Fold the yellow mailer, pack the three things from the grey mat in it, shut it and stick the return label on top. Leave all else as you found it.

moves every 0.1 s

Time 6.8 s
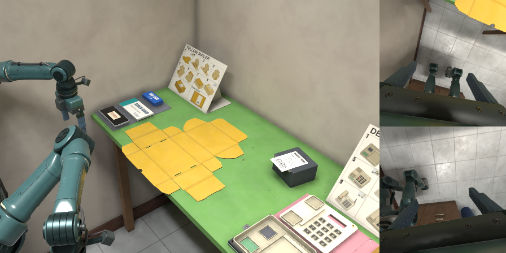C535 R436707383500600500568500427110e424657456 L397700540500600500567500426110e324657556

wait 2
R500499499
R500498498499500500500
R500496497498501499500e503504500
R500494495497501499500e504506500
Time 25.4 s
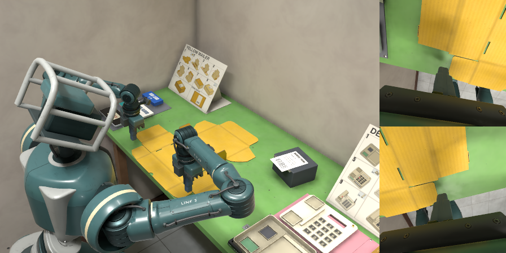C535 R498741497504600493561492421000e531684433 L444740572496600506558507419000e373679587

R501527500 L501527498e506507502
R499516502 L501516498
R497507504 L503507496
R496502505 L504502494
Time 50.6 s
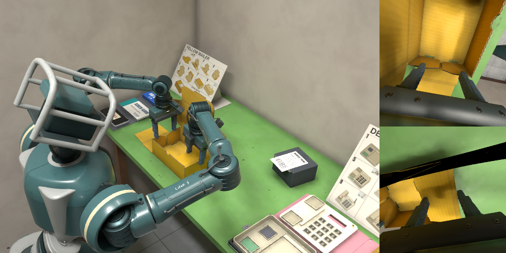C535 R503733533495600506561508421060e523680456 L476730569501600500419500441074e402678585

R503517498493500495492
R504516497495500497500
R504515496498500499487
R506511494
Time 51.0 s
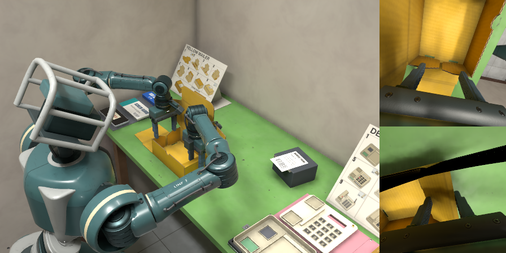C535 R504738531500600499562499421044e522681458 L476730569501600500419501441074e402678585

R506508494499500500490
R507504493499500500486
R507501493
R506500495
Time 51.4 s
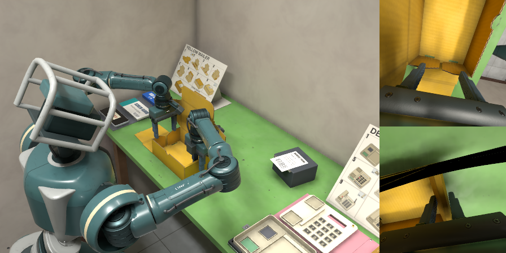C535 R507740529500600499562499421027e524682455 L476730569501600500419501441074e402678585

hold
R503500498499500500481
hold
R504501498
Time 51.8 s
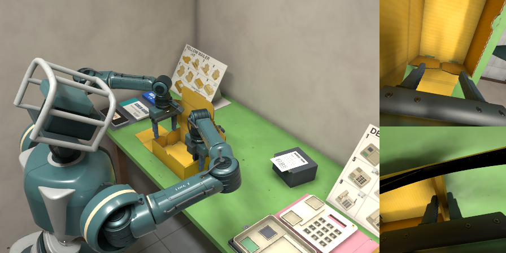C535 R506740529499600500562500421020e524682454 L476730569501600499419501441074e402678585

hold
hold
R502508500
R502513500
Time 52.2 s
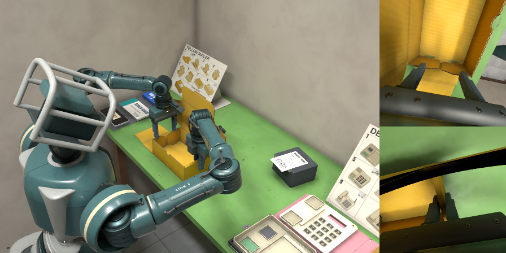C535 R507740528499600500562501421013e525682454 L476730569501600499419501441074e402678585

R502518500498500499495
R502522500
R502526500
R502528500
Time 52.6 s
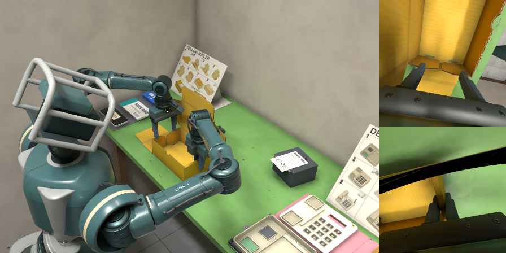C535 R507741528500600500561500421010e525683454 L476730569501600499419500441074e402678585

R501525501499500500500
R501520502
R500515501
R500513501
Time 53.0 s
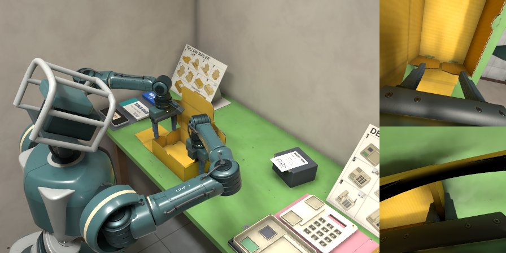C535 R507745528501600499561499421009e525684455 L476730569501600499419501441074e402679585

hold
hold
R500510501499500501514
R500507501
R500498502
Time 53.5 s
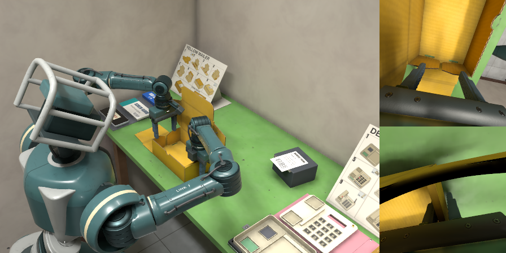C535 R507747528500600498561499421023e525685455 L476730569501600499419500441074e402678585

R500485502e499490498 L498513501501500501504
R500474501e498483497 L499504501
R500464501 L500495502500498500460
R498456503 L496490506500492500460e493493500
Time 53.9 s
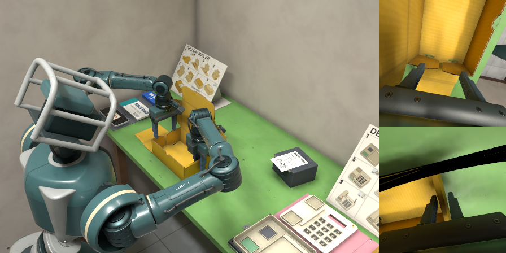C535 R507739528500600498561499421023e524679454 L476730569500600500419500441076e402678585

R494456507 L490487509500485500460e488492501
R485472519 L486490511500481500460e484494502
R478497529500500500500 L486494512500480500460e485497502
R482525524 L487497514500481500460e486498502
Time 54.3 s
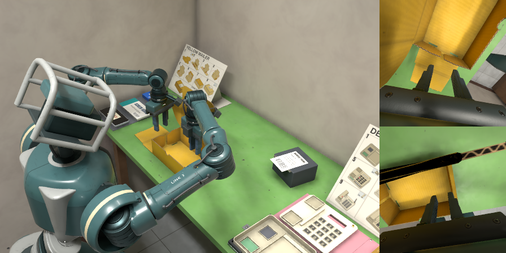C535 R502726535500600498561499421023e518674462 L471725574500600500437500422035e397675585

R492543511 L488499515500481500465
R500548502 L488501515500480500500
R501544500 L488502516500480500500
R500531500 L487502517500481500500
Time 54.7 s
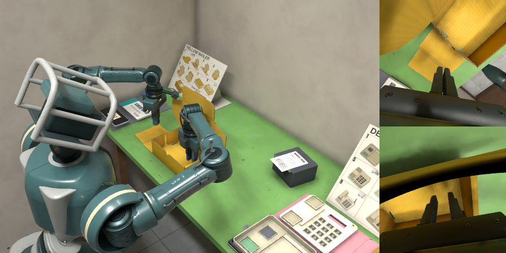C535 R500743538500600498561499421023e519683465 L466725580501600500462500408000e391676586

R500521499 L488502517500481501500
R500514500 L488502517500481501500
R501510500 L488503517500481500500
L488503517500480500500e488499500
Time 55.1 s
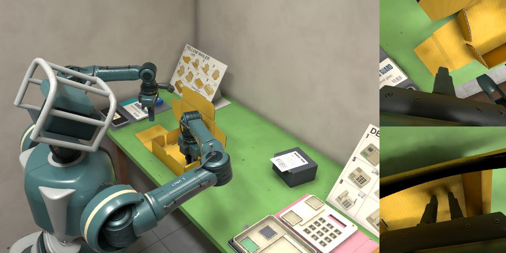C535 R500748538500600499561499421023e519685465 L461726588500600500489500401000e386677587

R501509500 L489504517500480500500
L490504517500481500500
L489506517500481500500
L490508516500481501500
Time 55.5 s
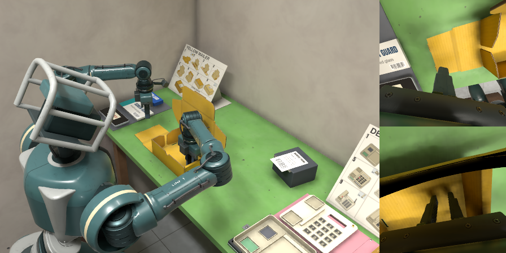C535 R500748538500600499561499421023e519685465 L457727595501600500517500402000e381678587

L491509516500481501500
L492510515500481500500
L492511515500481500500
L492513515500480500500
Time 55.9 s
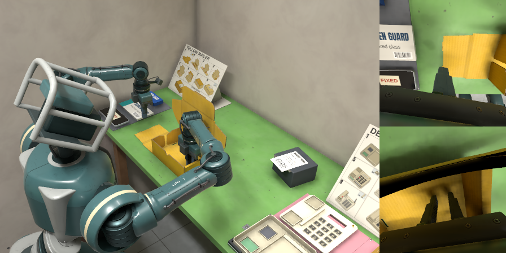C535 R500748538500600499561499421023e519685465 L453730600500600500541500409000e378680588

L493513513500482500500
L496509508500489500500
hold
hold
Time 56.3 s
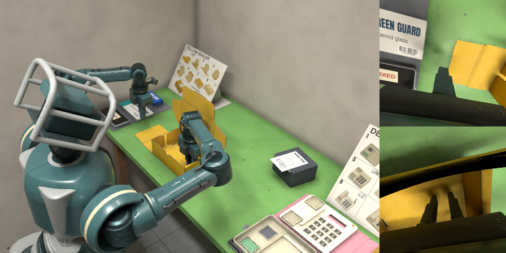C535 R500748538500600499561499421023e519685465 L451734604501600500559500419000e377682588

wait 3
L501501501
hold
hold
L501501501
hold
L501502501
L502511500500501500500e501500500
L503522500500503500500e503503501
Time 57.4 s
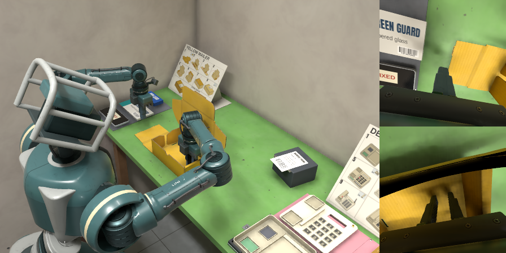C535 R500748538500600499561499421023e519686465 L451736605501600500559500419000e377682588

L503528500500504500500
L502528499500503500500
L502523498500502500500
L503516498
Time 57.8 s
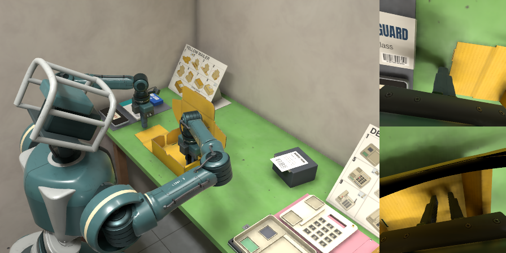C535 R500748538500600499561499421023e519685465 L452746604501600500555500417000e378685588

L505508496
L507502494500500499500
L506498494504500494500
L504492497508500488500
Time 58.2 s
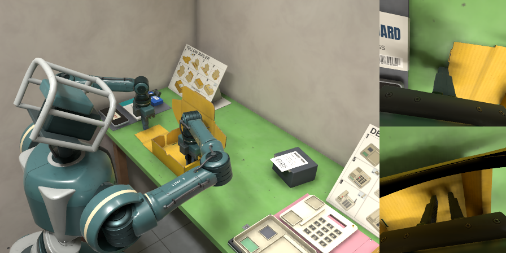C535 R500748538500600499561499421023e519685465 L453748602503600503555501417000e377685588

L505483495511500485500
L507476493511501484500
L510469490509501485500e479495495
L512465487507501488514e488492496
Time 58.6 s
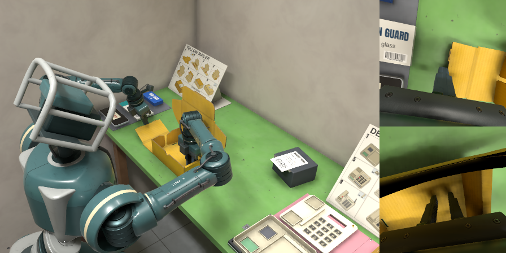C535 R500748538500600499562499421024e519685465 L455738601524595519555502417000e366685587

L514462484505501493500e499489498
L516462481502501497529e510484499
L519466478
L522471475498499501526
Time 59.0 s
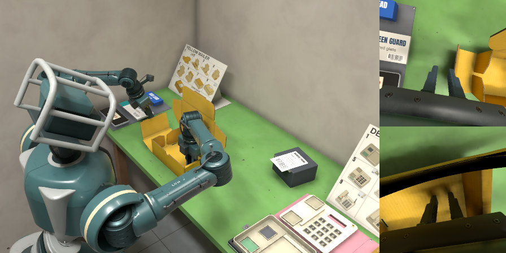C535 R500748538500600499562499421024e519686465 L461723593531592523555502416027e369679586

L523481473494497505500
L523490472490495509523
L520501474489497512500
L518509478489499513520
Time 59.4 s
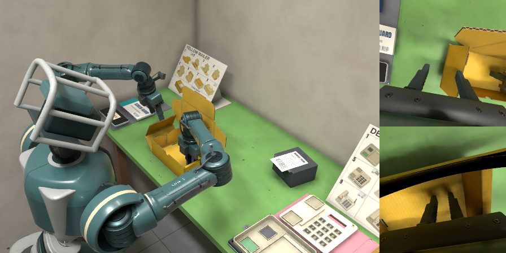C535 R500748538500600499561499421024e519686465 L469718581518597513559500419059e385672586

L516513481489500514500
L515514482490500513506
L515516482491500506500e525503497
L515519482492500498500e511507500
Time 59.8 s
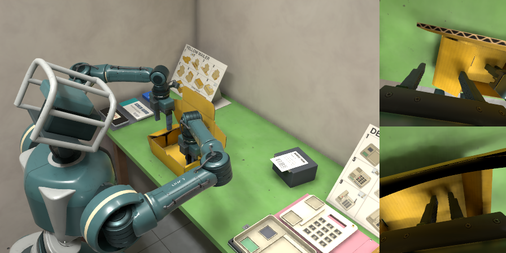C535 R500748538500600499561500421024e519685465 L475723572502600498559498419074e400673584

L513519486492500494500
L511518488493500494497
L510514490
L509511490499500499496
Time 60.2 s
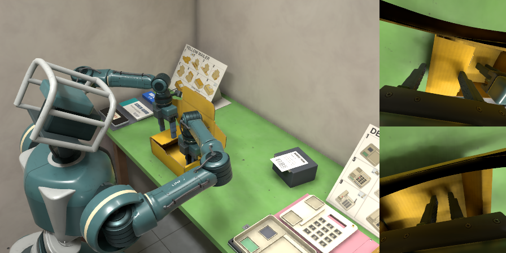C535 R500748538500600499561499421024e519686465 L480730567509599489558486420071e401677585

L507510493502500503500
L503512498505500505493
L500515502508500506500
L498517504507500505492
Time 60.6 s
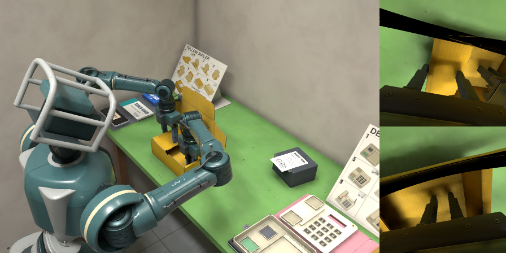C535 R500748538500600499561499421024e519686465 L481734565504600496559495419060e406677583

L497516505504500503500
L496515506501500501487
L495511507
L494506508500500501482
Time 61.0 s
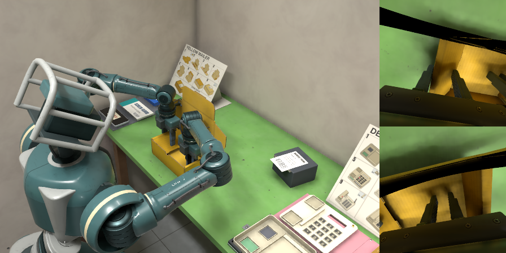C535 R500748538500600499561499421024e519686465 L480739567501600499559499419040e405679584

L494503509e495497501
L494501509
L497500507
hold
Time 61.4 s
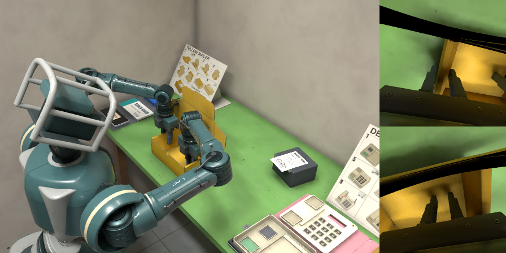C535 R500748538500600499561500421023e519685465 L478740569501600499559499419027e404678584

hold
L499501504501500501481
hold
hold
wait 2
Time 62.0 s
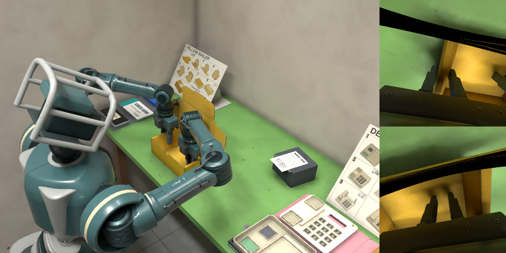C535 R500748538500600499561500421023e519685465 L478740569501600499559499419027e404678584

hold
hold
hold
L500504502502500501500
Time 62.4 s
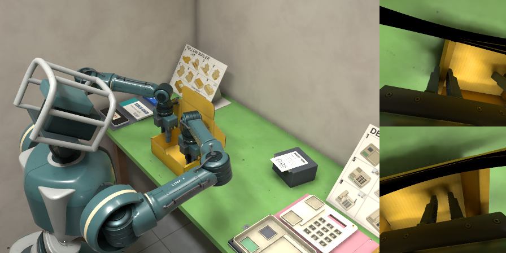C535 R500748538500600499561500421023e519685465 L477739570501600498559498419014e403678584

L500509502
L500514502
L500519502
L500523501
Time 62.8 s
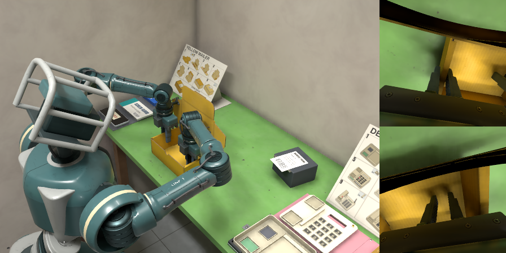C535 R500748538500600500561500421023e519686465 L477739570502600499559498419013e403678585

L500526502
L500529502
L501528500
L501520499
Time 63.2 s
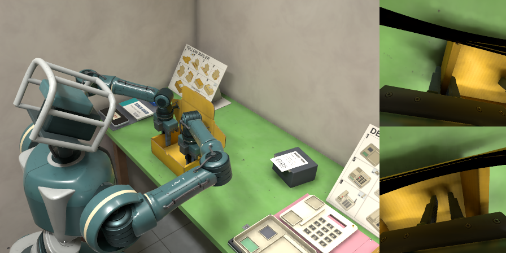C535 R500748538500600499561499421023e519685465 L477744570501600501559501419010e404680585

hold
hold
hold
L501508499499500501515
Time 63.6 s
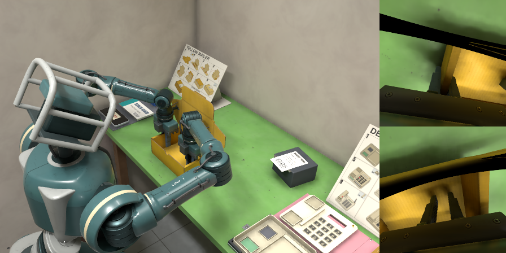C535 R500748538500600499561500421023e519685465 L477745570501600501559500419009e404681585

R501507500 L501505499
R501499499 L502496500
R501487499 L501484500
R501468499 L500471500
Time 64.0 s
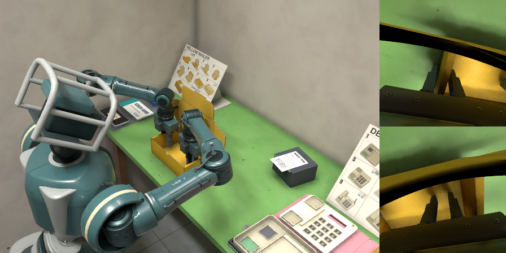C535 R500747538500600498561499421023e519685465 L478744570500600500559500419024e404680585

R500453499 L500460500e497480496
R501450497 L500456500
R504454493 L500461500
R513473483 L500477500
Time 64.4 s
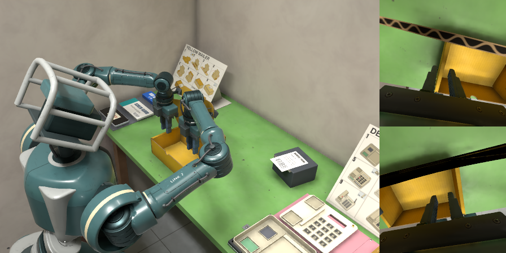C535 R501727536500600499561499421023e518675463 L477727570500600500559500419024e403673583

R519493475500500500477 L501492500500500500476
R517505478e512499478 L501503499
R509509488 L501506499
R503512496 L500511499
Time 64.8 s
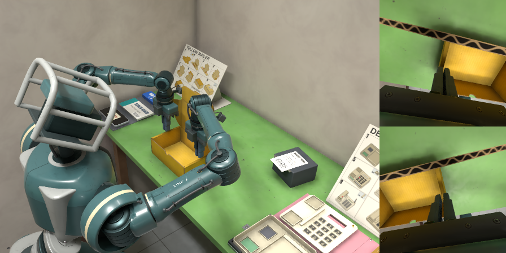C535 R507727528500600499561499421001e523674454 L478726570500600500559500419000e403672583

R501515499 L501514500
R500515500 L500515500
R500512500 L500513500
R500509501 L499512500
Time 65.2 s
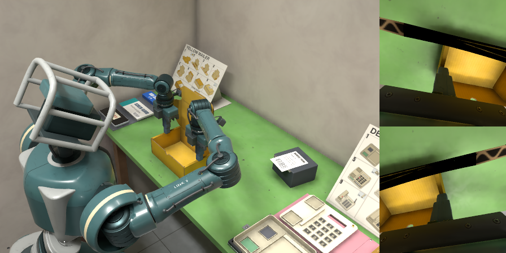C535 R507730528500600500561499421000e523676454 L478729570501600501559500419000e403674583

R500507500 L499510501
R500499500 L499502501
R501489499 L498492502499499501540
R503481495502500501500 L490486508500492500540
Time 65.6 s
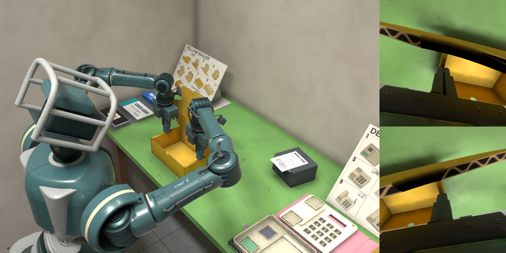C535 R507729528500600499561499421000e523676454 L478728570500600500559500420002e403674583

R506478489505499501500 L482483515500485500540e480491502
R508481485506499501500 L478487521500481500540
R508482485505500501500 L480491523500480500540
R508482486505500501500 L481495524500481500540
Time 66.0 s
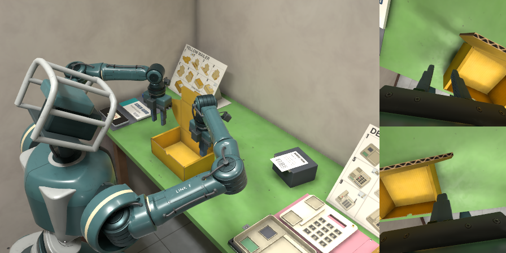C535 R511719522498600507562507422000e526673445 L469722579501600500580500440043e394672585

R508481486506499501500 L481498525500481500540
R509481488506499501500 L483501527500481500540
R510479491506500500500 L484503529500480500540
R510478494506500500500 L485505529500480501540e488502501
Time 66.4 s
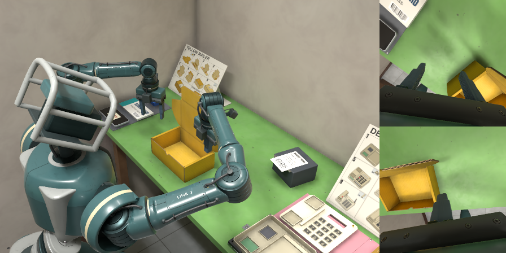C535 R514712518498599515562513423000e528672436 L463722589501600500592499461074e387673586

R509477496506499501500 L485506529500481501536e490502501
R509477500505499501500 L486506529500481500500e490503501
R509476503505499501500 L486507529500481500500e491504501
R509477505505499501500 L486506529500481500500
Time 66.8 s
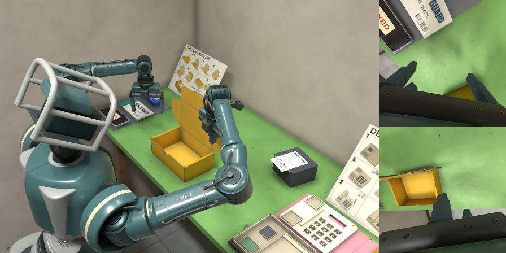C535 R518702517496597523563520425000e527670432 L457725602500600500599500489110e383675586

R509477505506500501500 L486505529500481500500
R509476505506500501500 L485506529500481500500
R508476505506500500500e497491499 L485506529500481500500
R508477506505499500500 L485506529500481500500
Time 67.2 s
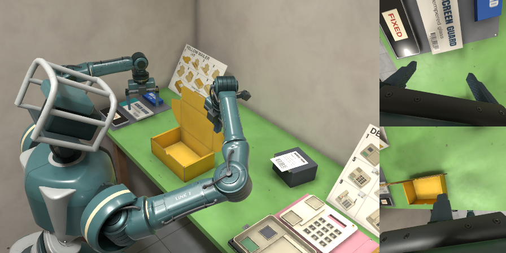C535 R522691520495595532563528428000e527667432 L450727616501600499598500520110e380677587

R509478506505499501500 L485506529500481500500
R509479505505500501500 L486506530501481500500
R508480504505500501500 L486506530501481500500
R506481504505499500500 L486505529500481500500e504501500
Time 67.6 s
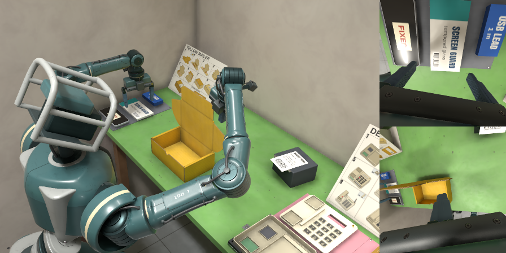C535 R526682522493592538563534430000e526665433 L444730628501600500588499547110e380679587

R505484504504500500500 L486505527500482500500e505499500
R503491502 L491503517501488500500e504499501
R501497501501500500500 Le501501501
R501500500
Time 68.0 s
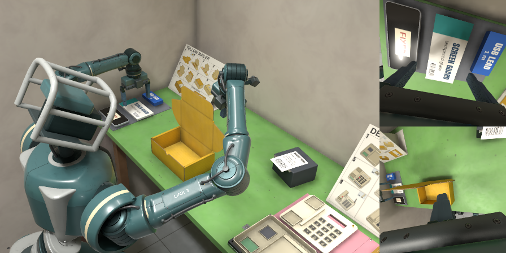C535 R527678523493591541564536432000e525664433 L442731634501600500581499559110e382679587

hold
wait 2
R500500499
hold
R499500499 L500499500
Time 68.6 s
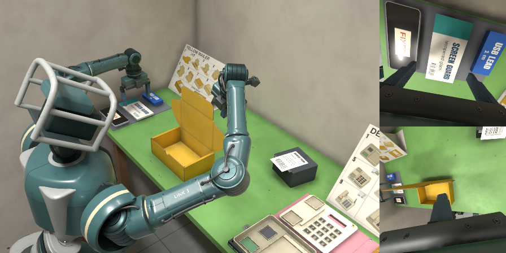C535 R527678523493591541563536431000e525664433 L442731634501600500581499559110e382679587

hold
hold
hold
L496512507
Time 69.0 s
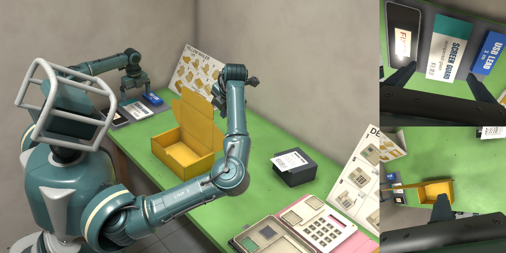C535 R527678522493591541564536432000e525664433 L442731634501600501581499559110e382679587

L493524513
L492532513
L495531508
L498523504
